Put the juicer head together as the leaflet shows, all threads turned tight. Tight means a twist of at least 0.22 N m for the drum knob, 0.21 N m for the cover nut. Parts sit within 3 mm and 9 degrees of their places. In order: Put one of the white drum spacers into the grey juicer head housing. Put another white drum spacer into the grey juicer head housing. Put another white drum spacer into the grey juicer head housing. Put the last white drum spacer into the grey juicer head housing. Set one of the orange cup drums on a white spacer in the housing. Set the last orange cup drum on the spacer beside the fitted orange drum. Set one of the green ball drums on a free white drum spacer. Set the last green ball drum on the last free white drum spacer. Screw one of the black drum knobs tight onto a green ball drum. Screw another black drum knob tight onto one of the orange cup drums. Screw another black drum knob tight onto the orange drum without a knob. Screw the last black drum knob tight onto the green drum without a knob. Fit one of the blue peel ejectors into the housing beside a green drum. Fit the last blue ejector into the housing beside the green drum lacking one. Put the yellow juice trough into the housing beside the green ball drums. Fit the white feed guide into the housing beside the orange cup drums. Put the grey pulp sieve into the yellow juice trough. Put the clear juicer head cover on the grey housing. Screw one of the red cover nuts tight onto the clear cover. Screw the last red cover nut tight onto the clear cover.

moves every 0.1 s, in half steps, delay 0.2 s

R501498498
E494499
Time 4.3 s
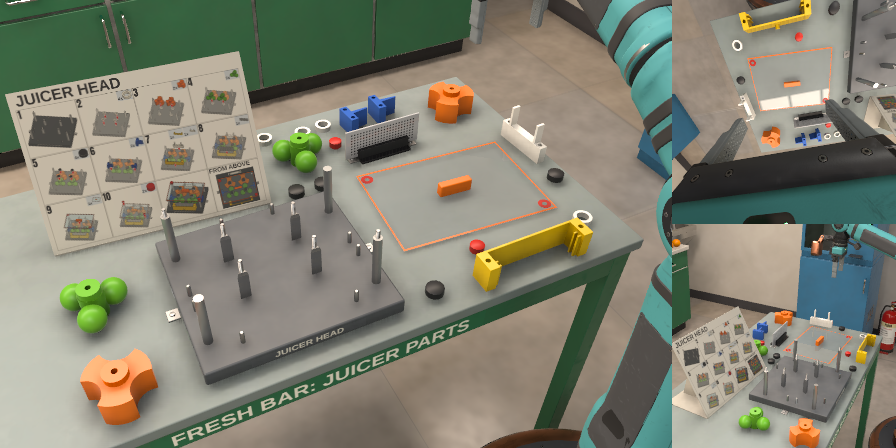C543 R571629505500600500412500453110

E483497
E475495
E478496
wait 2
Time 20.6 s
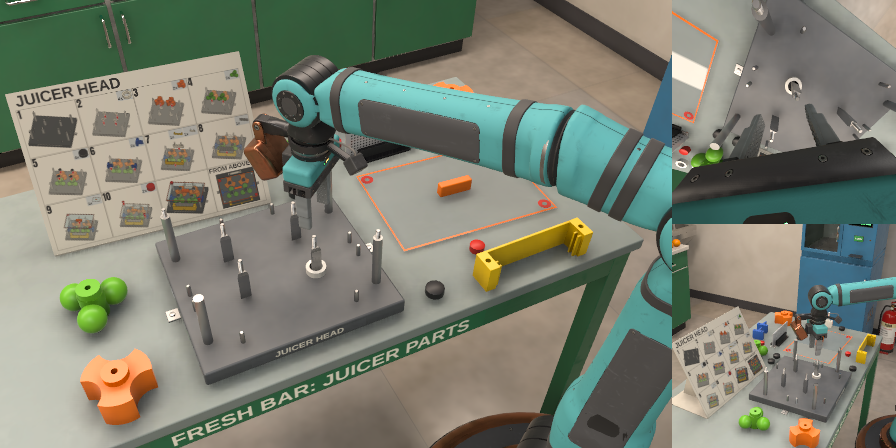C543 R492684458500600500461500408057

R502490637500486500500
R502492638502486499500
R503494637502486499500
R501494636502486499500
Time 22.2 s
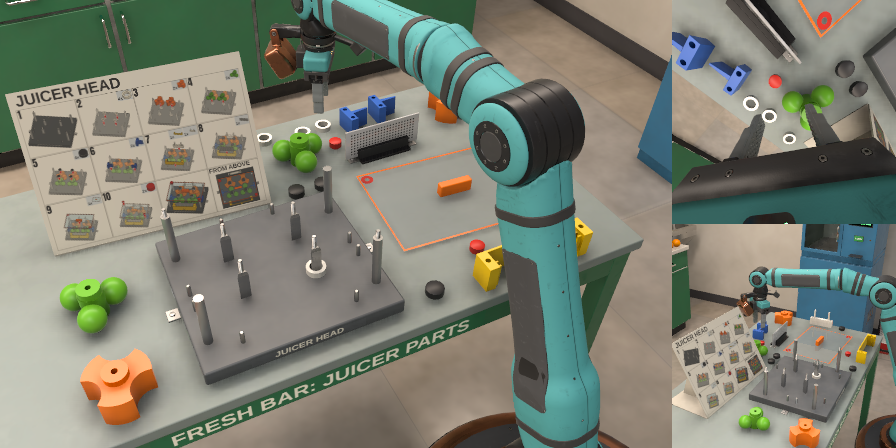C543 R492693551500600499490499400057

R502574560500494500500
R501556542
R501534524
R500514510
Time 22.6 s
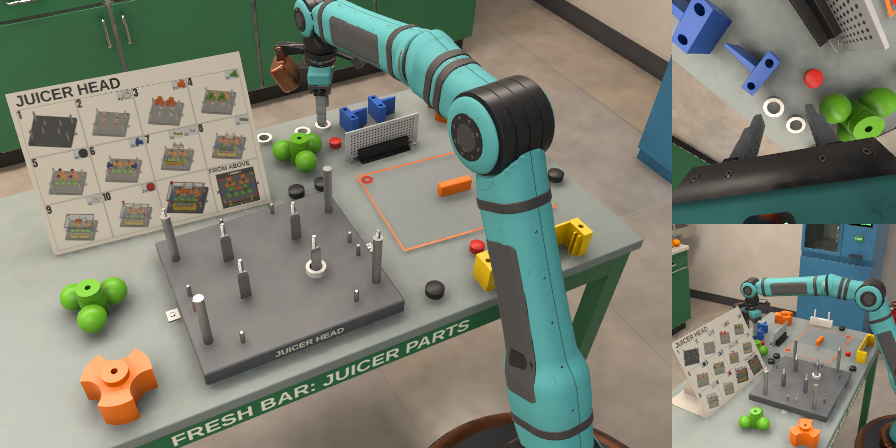C543 R492709566501600500495500400057

hold
hold
hold
hold
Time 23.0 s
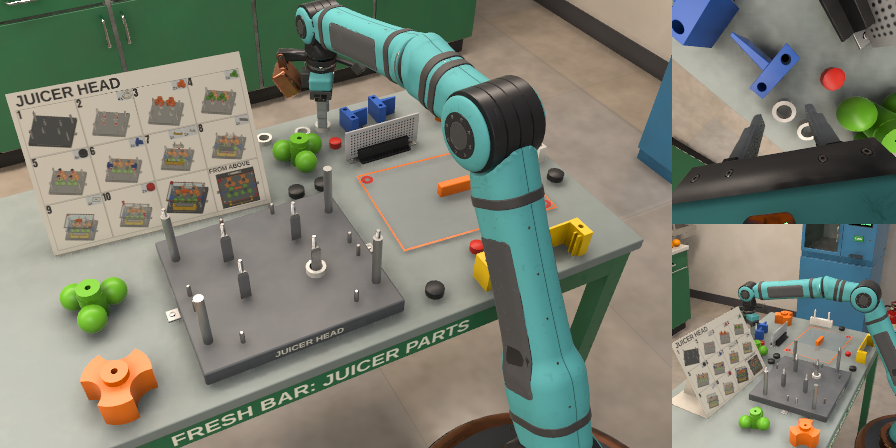C543 R492714569501600500496500400057

hold
R498508498502500502500
R498518498
R498524498
R500522498
R500516498
R500510498500500500463
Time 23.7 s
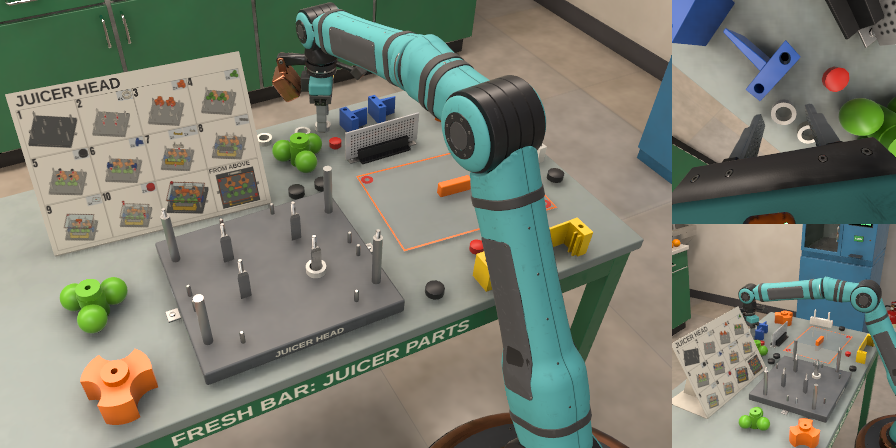C543 R492717569500600500496500400057

hold
hold
hold
R502496498
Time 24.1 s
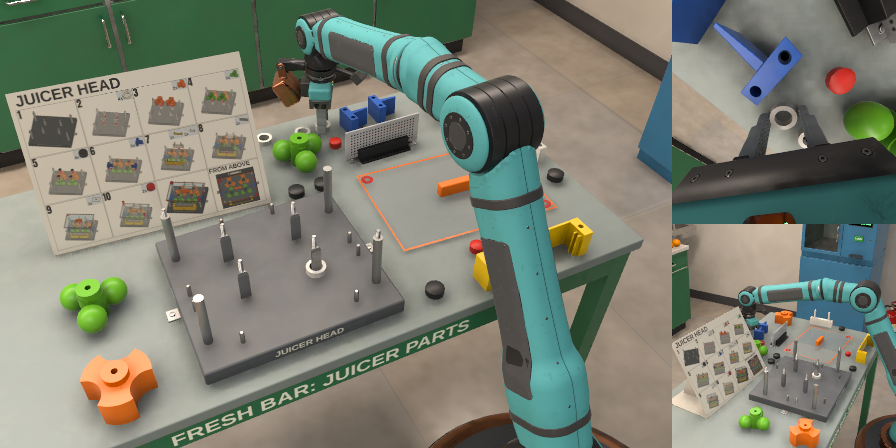C543 R492720569500600500496500400034

R502492496
R502486494
R499468486
R499448476
R496418462
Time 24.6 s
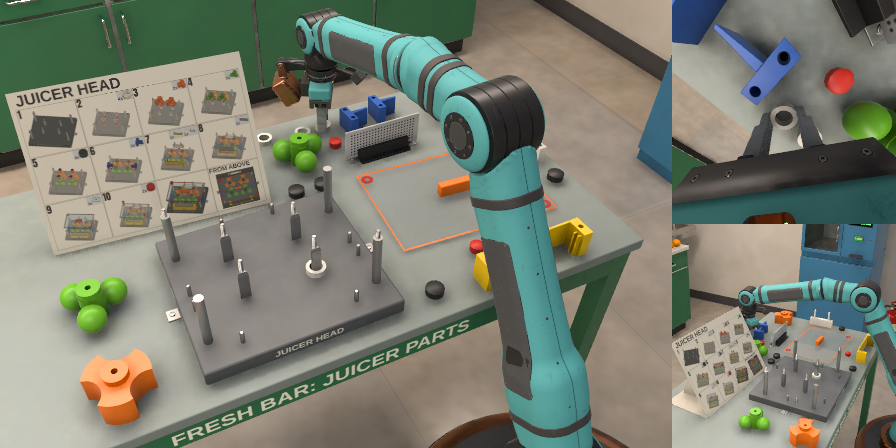C543 R492719569500600500496500400033

R496396450
R495380440
R495376436
R495376432
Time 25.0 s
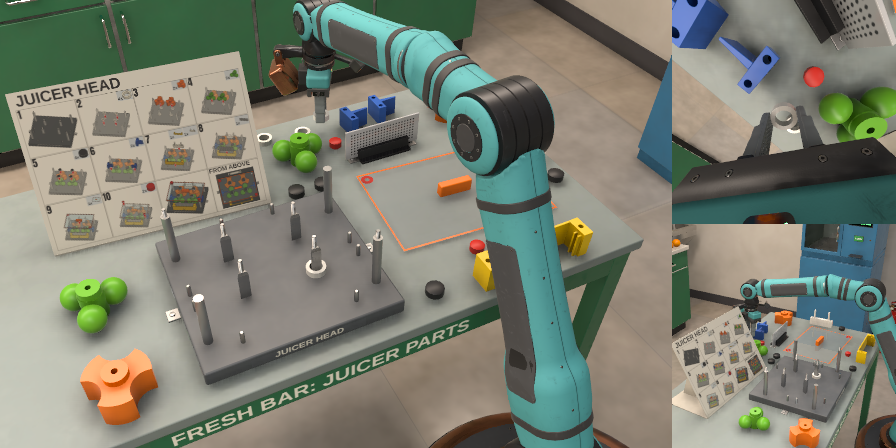C543 R491707563500600501496501400033

R495382428
R494400418
R494426406
R491458388
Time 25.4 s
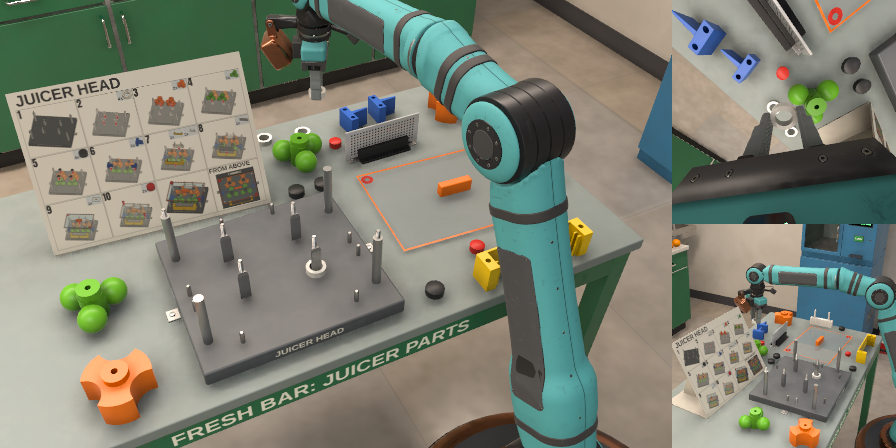C543 R490685551500600501496501400033

R490482374
R488502364498500500500
R488516362
R488526362
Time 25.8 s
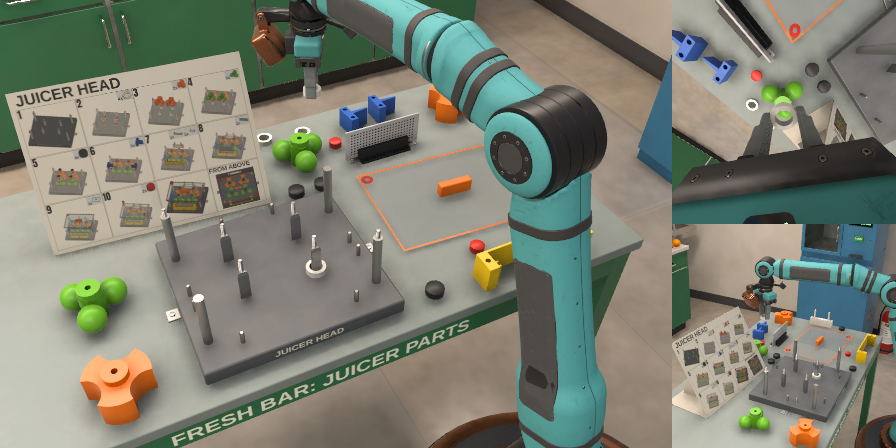C543 R488675532500600501496501400033

R488530362
R488534362
R488534364
R490534368
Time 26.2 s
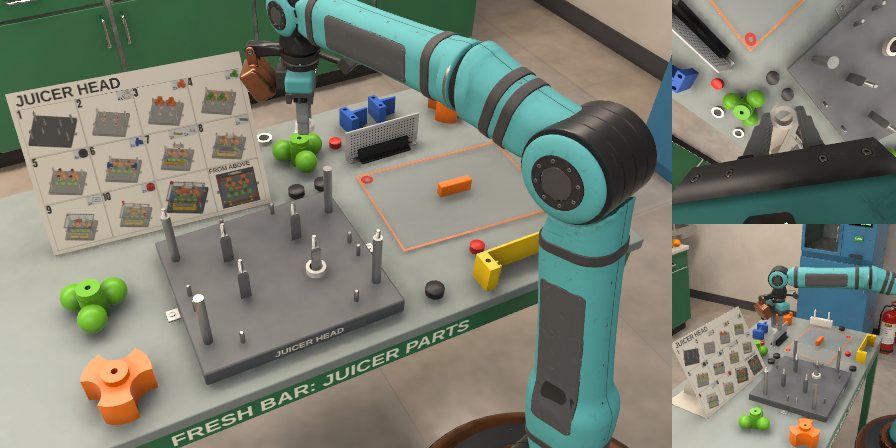C543 R486679507500600500496500400033

R491532376
R493526394
R494520418
R498512448
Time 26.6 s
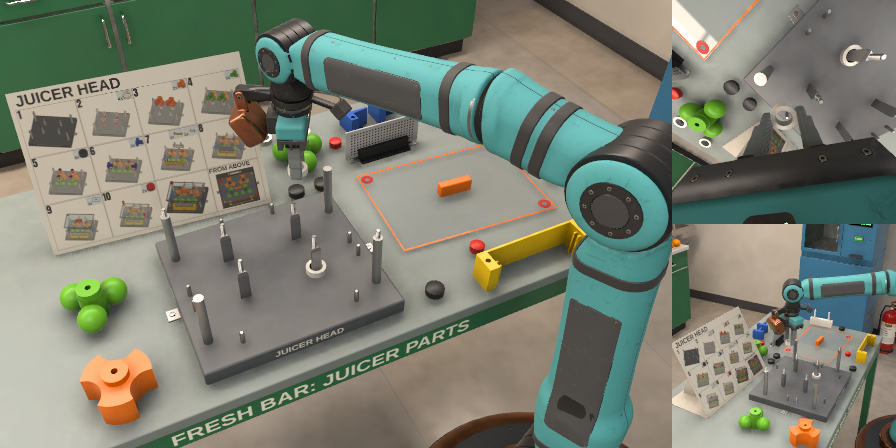C543 R483686483500600500496500400033

R499504472
hold
hold
R502498498
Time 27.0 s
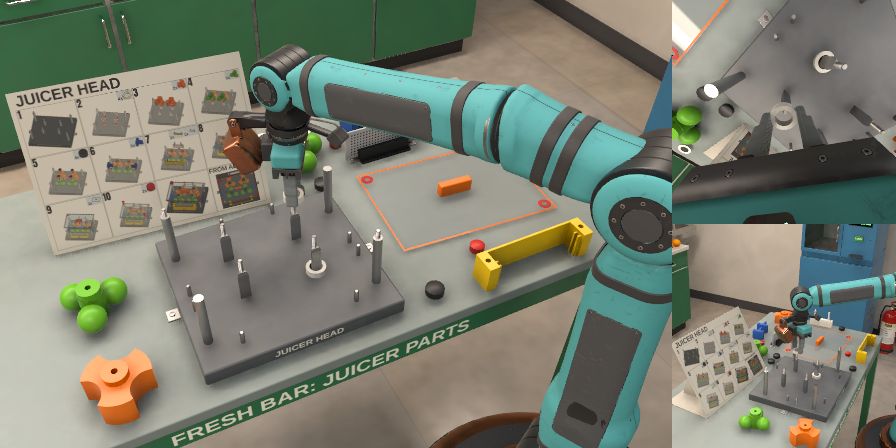C543 R482689472500600500496500400033

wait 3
R500500502
R500502502
R500506502
R502510500
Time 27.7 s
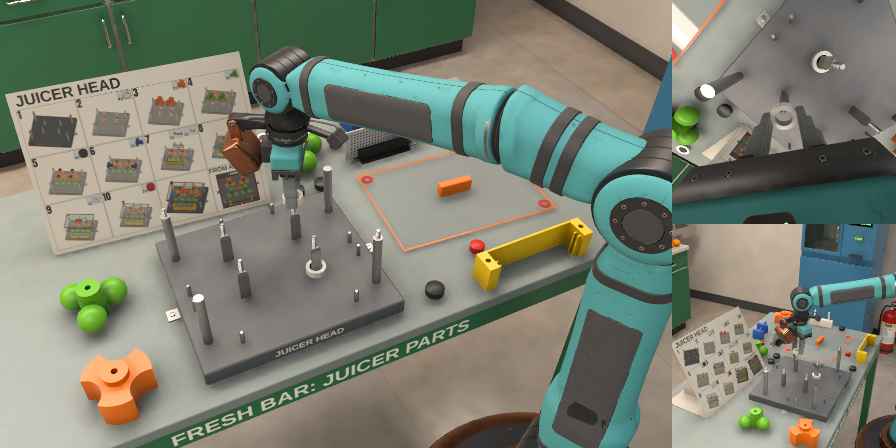C543 R482690471500600500496500400033

R502516500
R502522500
R502534498
R502544498
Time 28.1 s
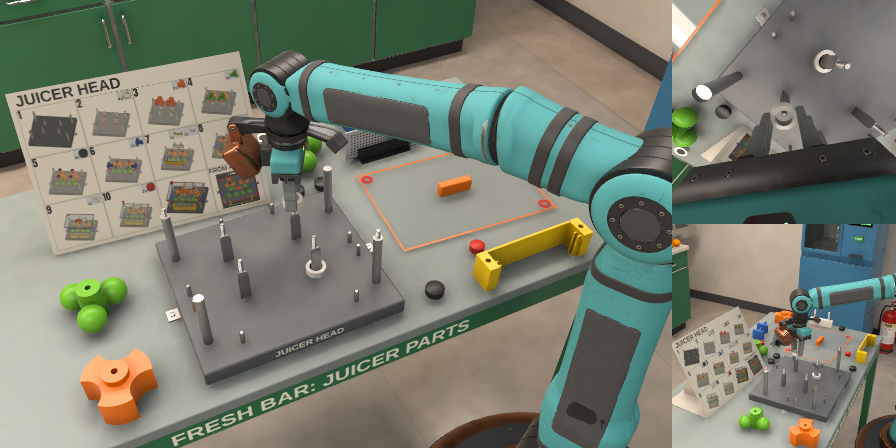C543 R482692472500600500496500400033

R502552498
R502554500
R502558500
R502554500
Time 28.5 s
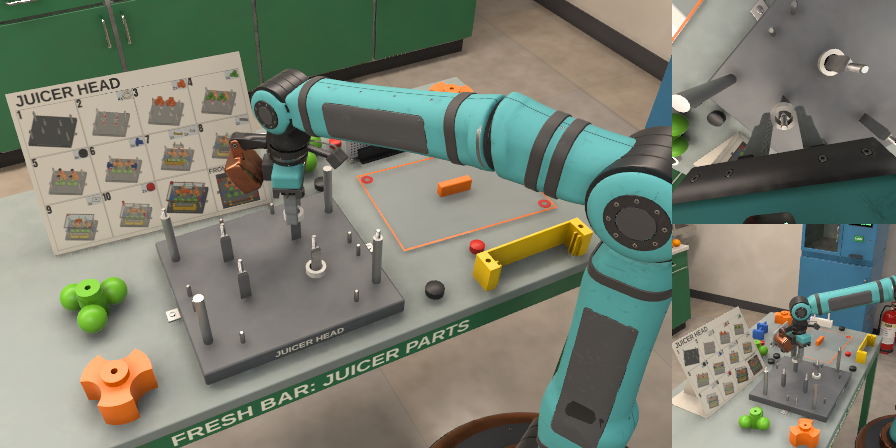C543 R482701472500600500496500400033

R502544498
R502530498
R502518498
R502510500
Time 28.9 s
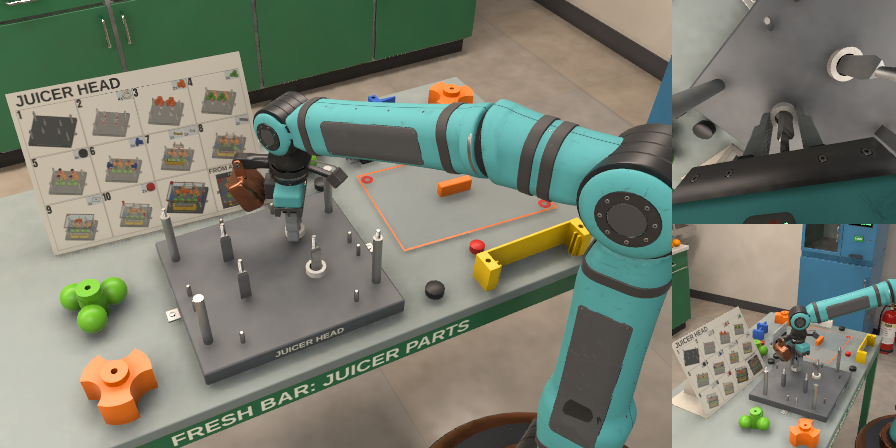C543 R482710472500600500496500400033

hold
hold
R504500500500500500514
hold
hold
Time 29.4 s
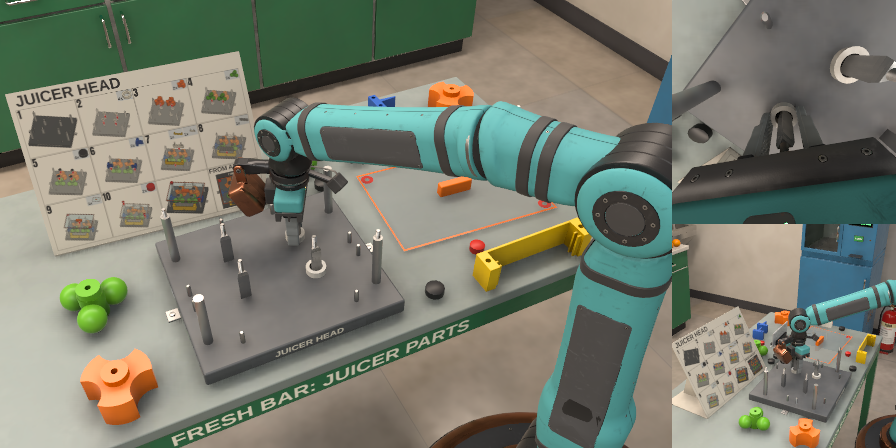C543 R482712472500600500496500400033

hold
R502496498
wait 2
R502492500
R502486500
R502464500
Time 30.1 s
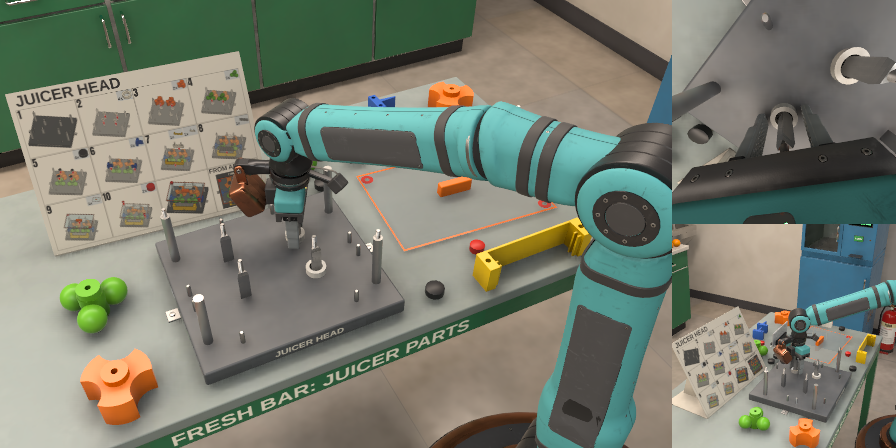C543 R482713472500600500496500400047

R502440502
R500408506
R502388510500502500510
R501380524500506500500
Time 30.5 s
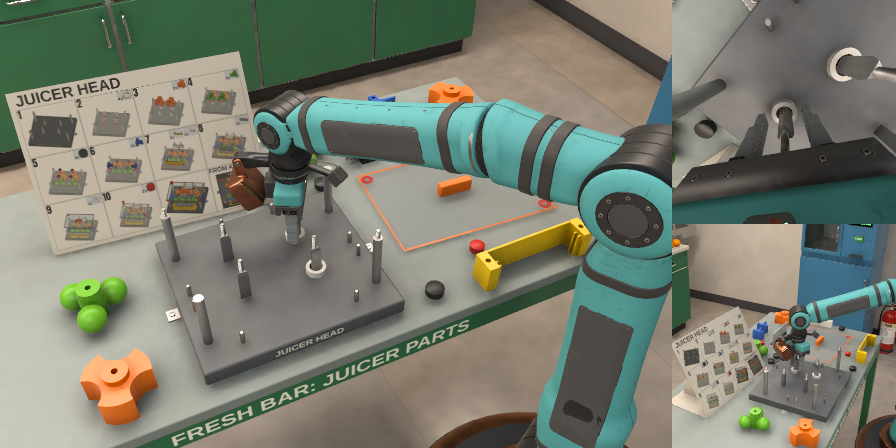C543 R482707472500600500496500400047

R502386544500510500500
R500404572500516500500
R499422596500520500500
R500438617500524500500
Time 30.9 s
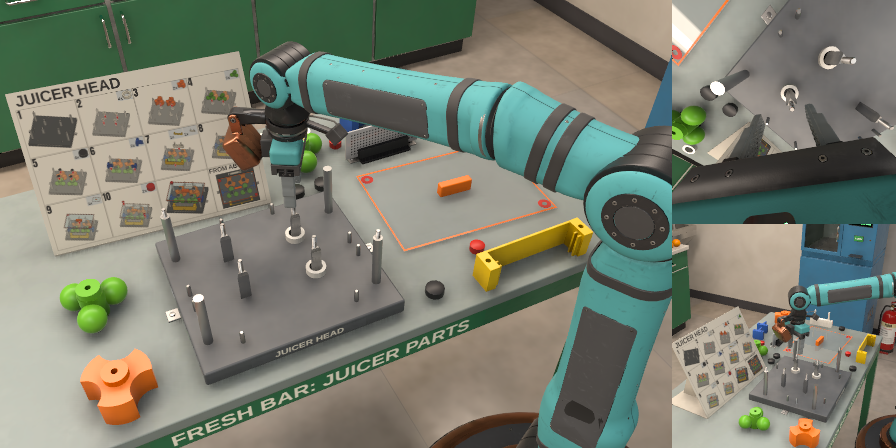C543 R482687476500600500493500400057

R500450631500526500500
R502454638502528500500
R502456639502528500500
R501456638502530499500
